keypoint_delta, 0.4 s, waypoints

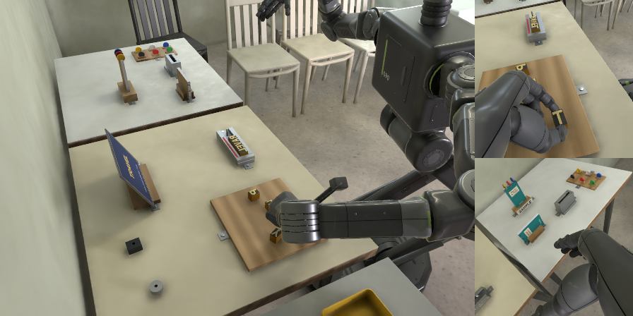R 123 404 1281, -31 66 -68, -77 25 59, 96, tips 15 -12 123, 21 106 124, 4 106 125, -13 107 122, -28 104 102. L 147 647 565, 41 88 25, 51 0 -86, 10, tips 15 -29 124, 15 -64 126, 7 -44 70, -10 -40 61, -21 -39 55. Base. Camera 694, 0 63 78, 100 0 0

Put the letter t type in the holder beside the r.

R501500500499500500499499500 L479462548489499520496499500t502487497i502512496m500500497r500500497l500500498 B500501500
